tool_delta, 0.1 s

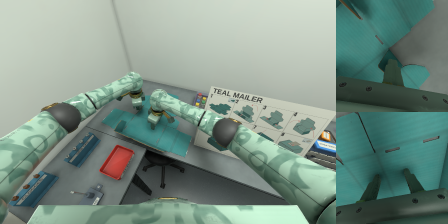R -71 549 377, -16 98 7, -42 0 -91, 56. L -181 514 467, -12 99 11, -27 -14 95, 0. Base. Head 0 50. Camera 565, 0 76 64, 100 0 0

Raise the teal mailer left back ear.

R502502510499500500500 L491492514500500500501 B500500500
